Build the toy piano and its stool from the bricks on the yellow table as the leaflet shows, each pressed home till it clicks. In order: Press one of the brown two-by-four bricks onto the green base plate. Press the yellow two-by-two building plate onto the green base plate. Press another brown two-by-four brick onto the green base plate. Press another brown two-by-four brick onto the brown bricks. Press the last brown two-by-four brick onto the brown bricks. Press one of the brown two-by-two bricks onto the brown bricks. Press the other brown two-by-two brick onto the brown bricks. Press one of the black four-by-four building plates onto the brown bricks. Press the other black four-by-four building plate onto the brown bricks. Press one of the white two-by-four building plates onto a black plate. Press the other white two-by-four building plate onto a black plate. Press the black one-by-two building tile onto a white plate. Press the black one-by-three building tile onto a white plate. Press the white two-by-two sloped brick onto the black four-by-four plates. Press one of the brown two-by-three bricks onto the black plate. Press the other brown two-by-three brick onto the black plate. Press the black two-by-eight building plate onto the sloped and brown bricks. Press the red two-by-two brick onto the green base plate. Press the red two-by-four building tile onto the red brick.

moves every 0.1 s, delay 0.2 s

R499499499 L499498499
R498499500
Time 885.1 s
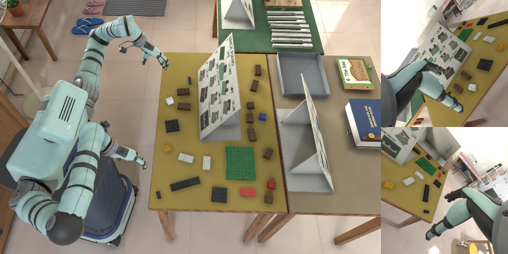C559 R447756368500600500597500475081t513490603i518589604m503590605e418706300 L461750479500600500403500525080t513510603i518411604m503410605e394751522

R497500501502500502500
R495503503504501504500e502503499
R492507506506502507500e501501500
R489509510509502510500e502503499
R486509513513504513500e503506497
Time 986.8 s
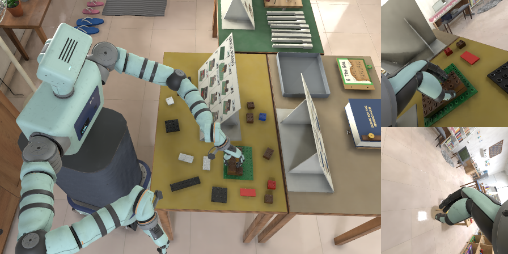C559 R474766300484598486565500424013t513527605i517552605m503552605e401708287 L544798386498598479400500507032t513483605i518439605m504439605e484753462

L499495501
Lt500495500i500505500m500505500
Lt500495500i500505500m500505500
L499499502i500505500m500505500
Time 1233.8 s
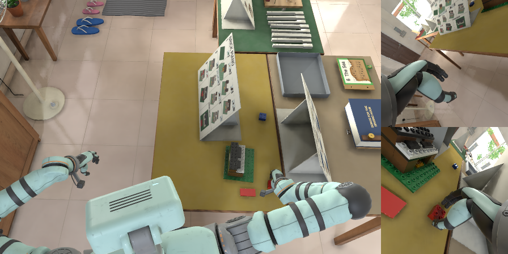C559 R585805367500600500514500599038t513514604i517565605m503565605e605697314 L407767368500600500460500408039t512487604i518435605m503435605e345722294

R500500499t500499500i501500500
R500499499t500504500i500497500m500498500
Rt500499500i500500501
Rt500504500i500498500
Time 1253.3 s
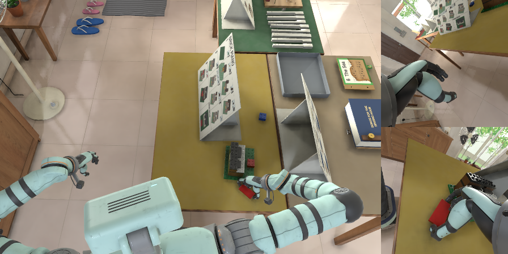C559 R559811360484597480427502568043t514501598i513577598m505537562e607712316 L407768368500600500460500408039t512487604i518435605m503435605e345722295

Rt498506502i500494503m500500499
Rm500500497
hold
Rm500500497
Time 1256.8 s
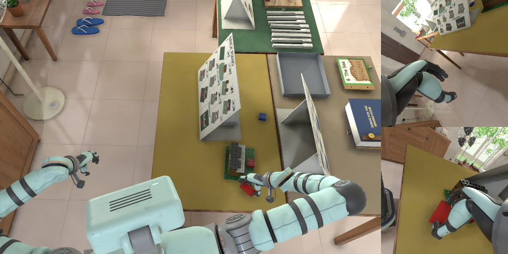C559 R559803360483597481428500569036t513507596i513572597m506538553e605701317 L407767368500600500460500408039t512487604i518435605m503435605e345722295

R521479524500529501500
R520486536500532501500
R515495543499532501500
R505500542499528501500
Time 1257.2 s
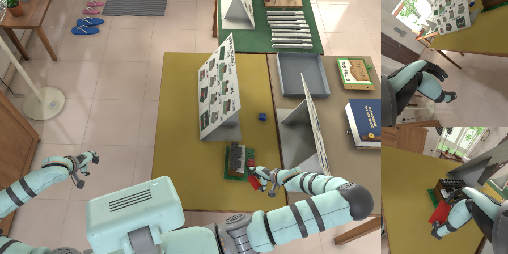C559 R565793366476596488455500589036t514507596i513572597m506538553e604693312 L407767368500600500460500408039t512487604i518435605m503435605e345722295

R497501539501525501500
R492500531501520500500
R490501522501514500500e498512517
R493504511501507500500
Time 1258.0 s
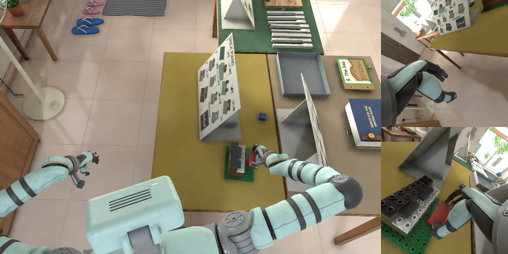C559 R566796391470595502510501599036t514507596i513572597m506538553e604702322 L407767368500600500460500408039t512487604i518435605m503435605e345722295

R500505499
hold
R499499499
hold
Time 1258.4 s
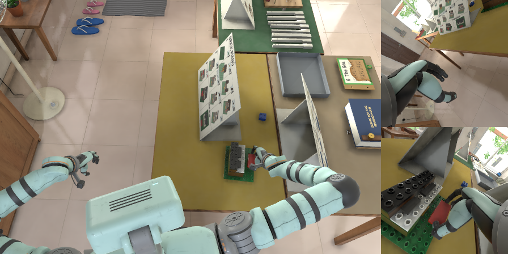C559 R566800391470595502510501599036t514507596i513572597m506538553e604705324 L407767368500600500460500408039t512487604i518435605m503435605e345722294

hold
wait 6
R499499498
hold
hold
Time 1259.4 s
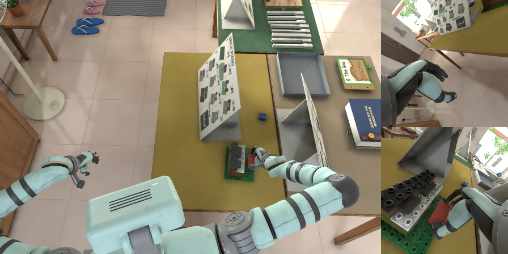C559 R566800391470595502510501599036t514506596i513572597m506538553e604705324 L407767368500600500460500408039t512487604i518435605m503435605e345722294

R500499499501500502500
R500501499502500504500
R501501499502500505500
R501501499501500505500
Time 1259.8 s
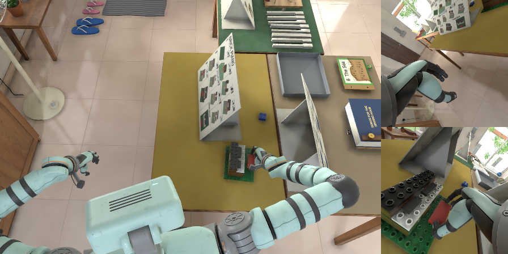C559 R565801391468595503510500599036t514506596i513572597m506538553e604706324 L407767368500600500460500408039t512487604i518435605m503435605e345722294

R500501499
R500501499
R500501499
R500501499
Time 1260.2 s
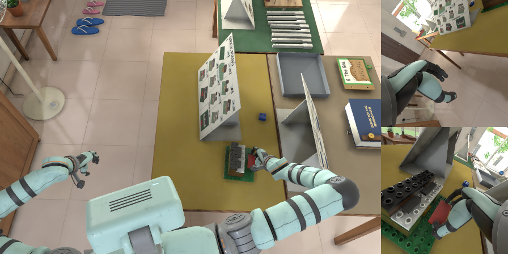C559 R565802391463593504510500599036t514506596i513572597m506538553e604707323 L407767368500600500460500408039t512487604i518435605m503435605e345722294

R500501499
R500502499
R500502499
R500503499
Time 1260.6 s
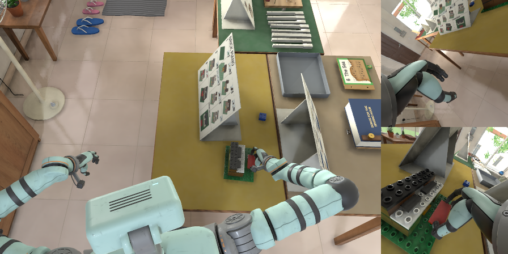C559 R565803391463593504510500599036t514506596i513572597m506538553e605708323 L407767368500600500460500408039t512487604i518435605m503435605e345722294

hold
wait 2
R500500499t500505500i500495499
R499498499t499500500i500500501
Rt500499501i500501501
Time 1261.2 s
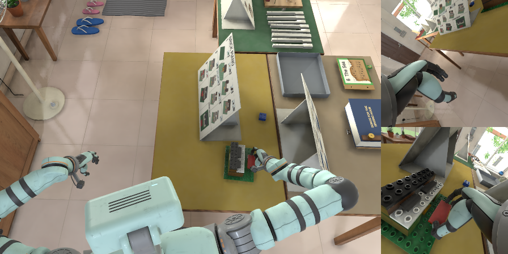C559 R565803391464593504510499599036t514506596i514572597m506538553e605709323 L407767368500600500460500408039t512487604i518435605m503435605e345722295

R500497499t500498503i500502503
R500494499499500496500i500503503
R499491499498500492500t500496505i500504505m500500501
R499491500497500491500t500495504i500504504m500499505
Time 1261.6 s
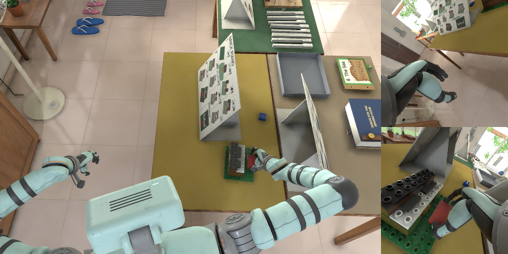C559 R565802391464593504510500599038t514505598i513574599m506538553e605708323 L407767368500600500460500408039t512487604i518435605m503435605e345722295

R500492500496500490500t499499501i499500499m500499510
R500494501495500487500t499505493i499496494
R499496501495500485500t499505493
R499498500496500490500t499503493i500497494
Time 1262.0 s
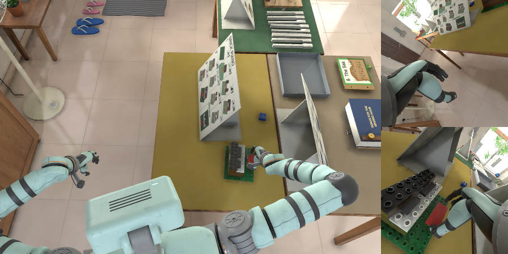C559 R566799392479598499511503599042t514502601i513576602m506537560e603704325 L407767368500600500460500408039t512487604i518435605m503435605e345722295

R499500499t499503494i500496494
Rt500504496i500496495
R500500499t500504497i500496497
R500501499t501505499i501496499
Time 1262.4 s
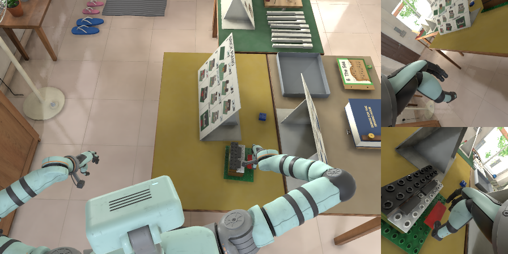C559 R566799392491599495511507599033t513508592i513570593m505537563e602705327 L407767368500600500460500408039t512487604i518435605m503435605e345722295

R500501499i501495500
R500501499t501505500i501495500
R500501499t500504500i500495500
Ri500495500
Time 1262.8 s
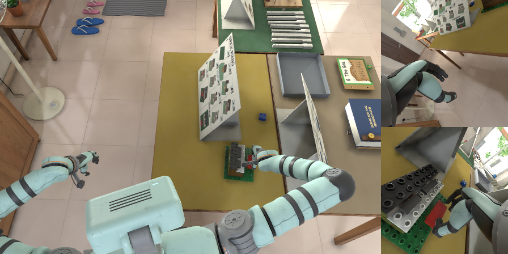C559 R566800392490599495511506599026t513513591i514565591m505537563e602705328 L407767368500600500460500408039t512487604i518435605m503435605e345722294

R500500499t500502500i500495500
R500501499i501495500
R499501499t500498500i501495500
R499500499t500496500i501495500
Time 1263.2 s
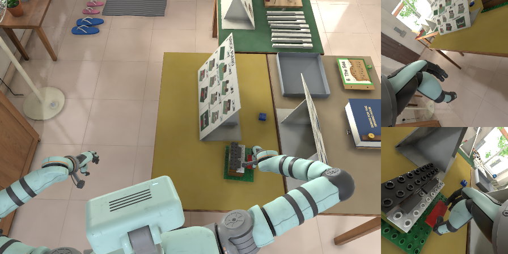C559 R566801392490599495511506599019t513517591i514559592m505537563e602706328 L407767368500600500460500408039t512487604i518435605m503435605e345722294

R500500499i501495500
R500501499i500495500
R500501499i500495500
R500500499i500495500
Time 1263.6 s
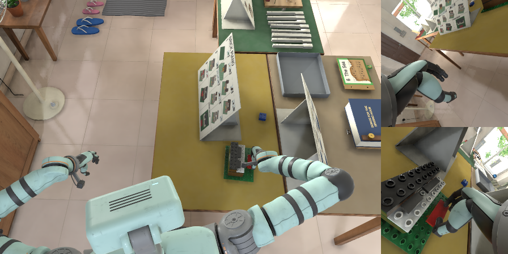C559 R566802392490599495511506599019t513513591i515553592m506537563e602706329 L407767368500600500460500408039t512487604i518435605m503435605e345722294

R500500499i501495500
R500501499i501495500
R500501499i501495500
R500501499t500501500i500497500
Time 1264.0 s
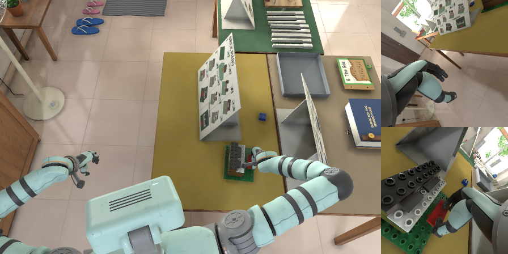C559 R566803392490599495511506599017t513513591i516548592m506537563e602707329 L407767368500600500460500408039t512487604i518435605m503435605e345722294

R500502499t500507499i500496497m500500499
R499504499t500502500i500498500
R499507499t501505500
R500508499t501505501
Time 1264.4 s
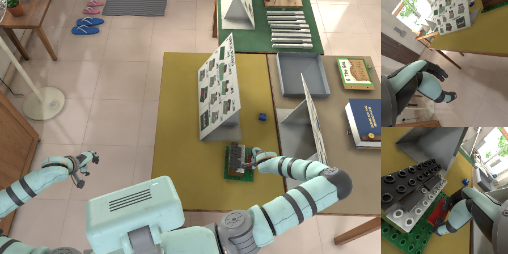C559 R566804392490599495511506599011t513516590i516543590m506537562e602707329 L407767368500600500460500408039t512487604i518435605m503435605e345722294

R500508499m500500501
R500508498t501504501
R500509498t501504501
Rt501504501
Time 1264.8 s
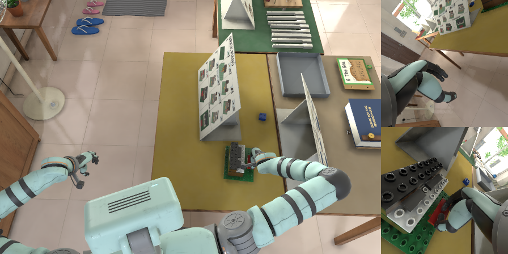C559 R566805392490599495511506599004t514522589i517541589m506537562e601709330 L407767368500600500460500408039t512487604i518435605m503435605e345722295

Rt500504502
Rt500503502
Rt500504502
R501508499
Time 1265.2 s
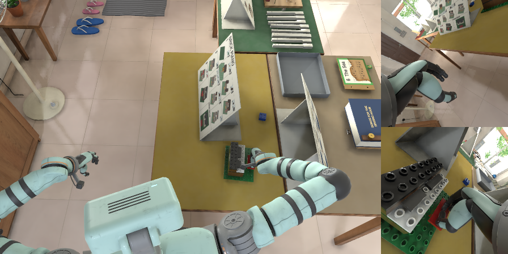C559 R566805392490599495511506599000t515527589i517540589m506537563e601709330 L407768368500600500460500408039t512487604i518435605m503435605e345722295

R501505499t500503502
R501502499t500503502
R501499499
R501497499t500499501i498509502
